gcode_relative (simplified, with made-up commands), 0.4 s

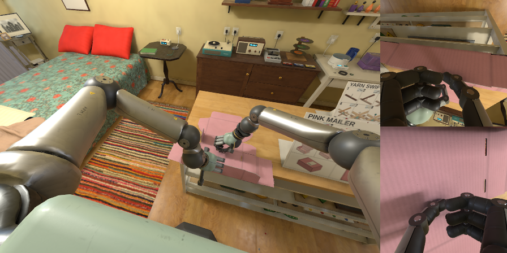R 575 -38 838, -10 38 -92, 7 92 37, 0, tips 0 0 145, 23 11 108, 0 11 108, -23 11 108. L 449 2 906, 42 -28 -86, 15 96 -24, 0, tips 0 5 148, 23 -11 108, 0 -12 108, -23 -11 108. Base. Head 15 49. Camera 127 20 1528, 63 17 -76, 26 -97 0

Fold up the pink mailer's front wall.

T1 G91 G1 X0.0 Y0.0 Z0.0 A0.0 B0.0 C0.0 S5.5
T1 M100 (thumb) 0.0 0.9 0.7
T2 G91 G1 X-27.8 Y57.4 Z17.3 A1.7 B12.2 C0.8 S0.0
T2 M100 (thumb) 0.0 -7.2 -3.3
